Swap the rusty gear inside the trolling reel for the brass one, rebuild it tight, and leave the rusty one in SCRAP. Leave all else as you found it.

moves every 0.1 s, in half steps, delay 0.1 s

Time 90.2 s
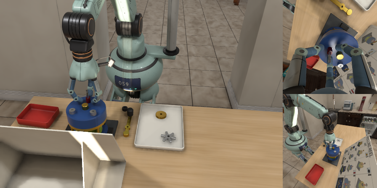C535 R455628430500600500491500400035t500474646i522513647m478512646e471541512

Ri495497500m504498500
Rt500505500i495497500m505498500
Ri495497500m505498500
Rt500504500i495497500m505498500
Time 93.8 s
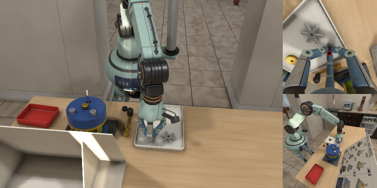C535 R509658418500600500407500463010t500486646i510505646m488507646e492558494

hold
Rt500506497i492496496m508495496
R500500500t500502499i497499499m503498499
Rt500499500i501501500m499501500
Rt500497500i503501500m497502500
Rt500495500i504502500m496502500
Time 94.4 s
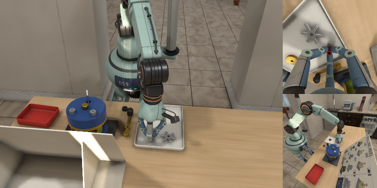C535 R509658418500600500407500463011t500486646i510506647m488507647e492558494

Rt500491500i509505500m493504500
Rt500494500m495503500
Rt500497500i505503500
R500496500
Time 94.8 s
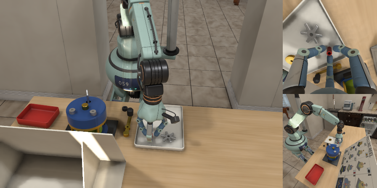C535 R509658418500600500407500463027t500477646i518510647m482511647e492558494

R500478500
R500454500500502500500
R496420501500514500500
R487390499500526500500
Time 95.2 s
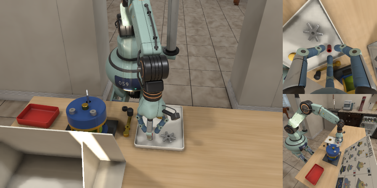C535 R509655418500600500407500463029t500477646i519511647m481511647e492557496

R473378498500540500500
R458380497500550500500
R440390497500556500500
R421402495500562500500
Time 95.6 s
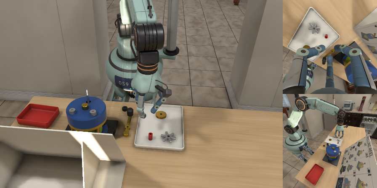C535 R503628417500600500400500491029t500477646i519511647m481511647e489549502

R403420496500566500500
R388436495500568500500
R377454493500568500500
R373470492500568502500
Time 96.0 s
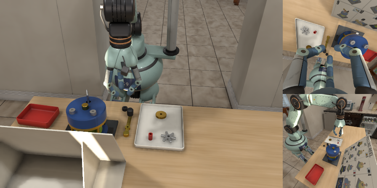C535 R483609417500600500408500539029t500477646i519511647m481511647e481547504

R371486492500570502500
R378498495500566500500
R399514496500556500500
R427530496500542502500
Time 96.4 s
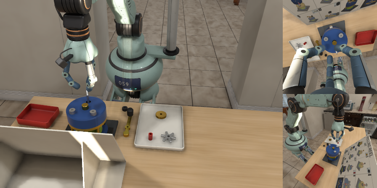C535 R455605415501600500440500580029t500477646i519511647m481511647e470552500

R467554497500522502500
R490574500
R500578500
R502572500
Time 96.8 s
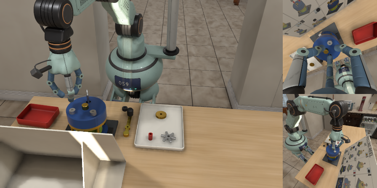C535 R445616415500600501457500590029t500477646i519511647m481511647e465555499

R502554500
R500534500
R500514500
hold
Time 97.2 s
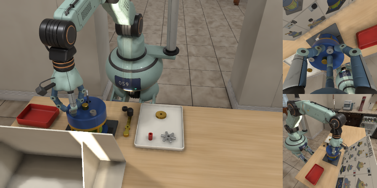C535 R445628415500600500457500590029t500477646i519511647m481511647e465555498

hold
Rt500504500i495498500m504498500
hold
Rt500504500i495498500m504497500
Rt500504500i495497500m504497500
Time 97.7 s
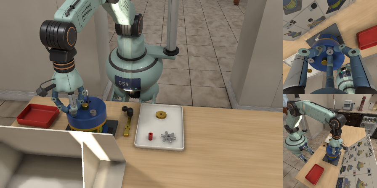C535 R445629415500600500457500590023t500480646i516510647m483510647e465555498

Rt500504500i495497500m504497500
Rt500504501i500499500m501500500
Rt500502499i495497497m504498498
Rt500507496i488493493m512494494
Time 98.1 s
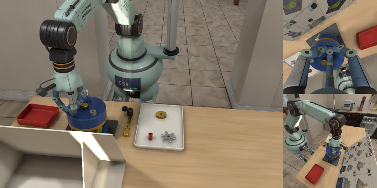C535 R445629415500600500457500590018t500484647i515509647m485509647e465555499

Rt500512493i481489488m518489489
Rt500514493i480488488m520489488
R500500500500496500500i480489488
R500500500500482500500t500509496i485493492m513493493
R502500500500464500500
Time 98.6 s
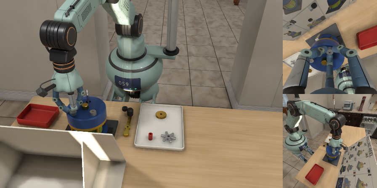C535 R445629415500600500456500590015t500485646i513507646m486507646e465555498

R502500500500442500500m514494493
R500500500500420500500
R500500500500402500500i486492493
R500500500502390500500t500510495i485490491m517493491
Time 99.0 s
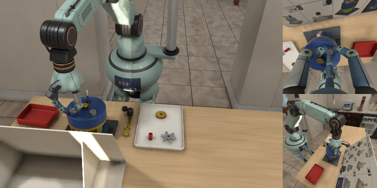C535 R445629415500600500423500563015t500485646i513508646m486507646e466555499

R500500500502384500500t500512494i483489490m519493490
R500500500502382500500t500513493i481489488m520492488
R500500500500382500500
R500500500500384500500
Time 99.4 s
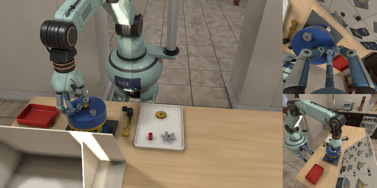C535 R445629415500600500402500482015t500485646i513507647m486507646e466555499

R500498500502382500500
R500500500502382500500
R500500500502382500500
R500498500502382500500
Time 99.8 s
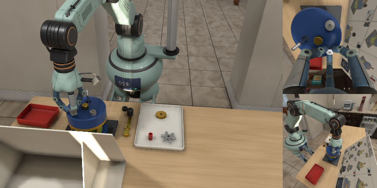C535 R445629415500600500451500413015t500485646i513507646m486507646e466555499

R500500500502384500500
R500500500500384500500
R500500500500382500500
R500500500502382500500
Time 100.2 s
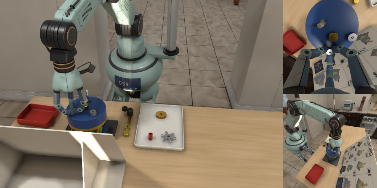C535 R445629415500600500537500407015t500485646i513507646m486507646e466555499

R500500498502384502500
R500500498500384502500
R500500500500382500500
R500500500502382500500
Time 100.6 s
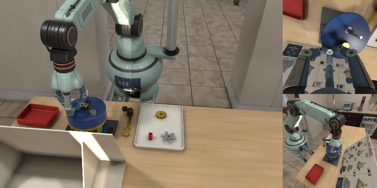C535 R445629415500600500595500470014t500485646i513507646m486507646e466555499

R500500498502382500500m520493489
R500500498500382500500
R500500500500382500500
R500500500500392500500
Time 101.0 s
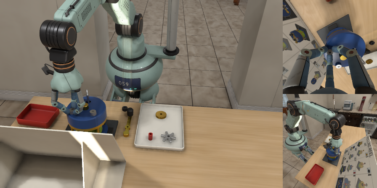C535 R445629415500600500583500556014t500485645i513507646m486507646e465555499

R502500500500432500500
hold
R500500500500496500500i480491489
hold
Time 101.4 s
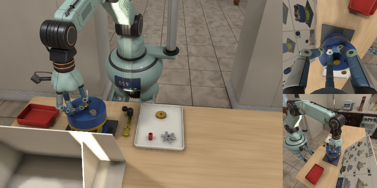C535 R445629415500600500544500590014t500485645i513507646m486507646e466555499

hold
R502496500500518500500t500510495i485493492m515494492
R502494500500538500500t500503499i495497498m505498498
R500492500500560500500t500499500i501500500m499500500
